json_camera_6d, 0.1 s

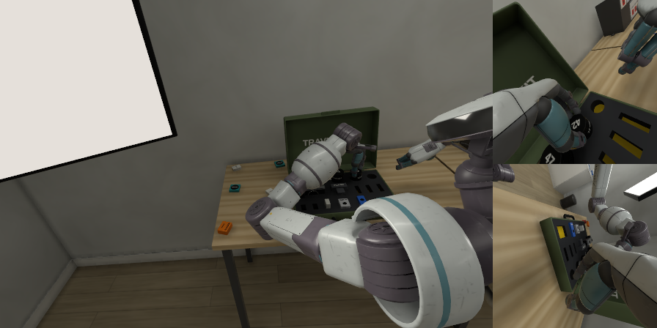R 677 4 1151, -8 39 92, -94 27 -19, 23, tips 22 28 153, 23 88 155, 9 54 92. L 497 23 1222, 15 84 53, -52 52 -68, 40, tips 23 -22 154, 34 -83 155, 9 -83 155. Base. Camera 1601, -14 -85 -51
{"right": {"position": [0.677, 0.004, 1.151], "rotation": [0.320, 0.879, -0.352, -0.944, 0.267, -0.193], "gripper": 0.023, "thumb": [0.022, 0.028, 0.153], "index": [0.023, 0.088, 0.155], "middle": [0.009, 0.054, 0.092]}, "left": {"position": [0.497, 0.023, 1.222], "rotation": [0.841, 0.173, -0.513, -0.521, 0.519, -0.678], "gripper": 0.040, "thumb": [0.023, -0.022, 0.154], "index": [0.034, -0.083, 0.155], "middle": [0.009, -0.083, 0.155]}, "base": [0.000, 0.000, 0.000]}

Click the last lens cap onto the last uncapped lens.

{"right": {"position": [0.677, 0.004, 1.150], "rotation": [0.320, 0.880, -0.351, -0.944, 0.267, -0.193], "gripper": 0.022, "thumb": [0.021, 0.028, 0.153], "index": [0.023, 0.088, 0.154], "middle": [0.009, 0.054, 0.093]}, "left": {"position": [0.496, 0.018, 1.220], "rotation": [0.841, 0.173, -0.513, -0.520, 0.521, -0.677], "gripper": 0.026, "thumb": [0.025, -0.061, 0.143], "index": [0.032, -0.066, 0.149], "middle": [0.008, -0.064, 0.147]}, "base": [0.000, 0.000, 0.000]}
